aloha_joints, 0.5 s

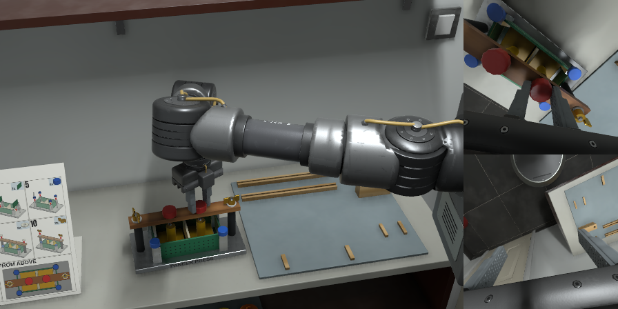R joints 154 6 -124 119 -35 44 -154, 382 -62 450, 0 0 -100, 0 100 0, 110. L joints 96 82 -115 91 -71 1 -42, 376 626 130, 0 0 -100, 62 -78 0, 31. Torso joints 850. Base. Camera -712 527 1066, 81 2 -59, 1 -100 -1
[1.683, 1.423, -2.013, 1.589, -1.240, 0.014, -0.737, 0.28, 2.689, 0.103, -2.169, 2.079, -0.616, 0.774, -2.693, 1.00, 0.850, 0.000, 0.000, 0.000]

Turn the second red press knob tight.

[1.713, 1.421, -2.053, 1.588, -1.230, 0.017, -1.961, 0.01, 2.687, 0.102, -2.169, 2.080, -0.615, 0.771, -2.691, 1.00, 0.851, 0.000, 0.000, 0.000]
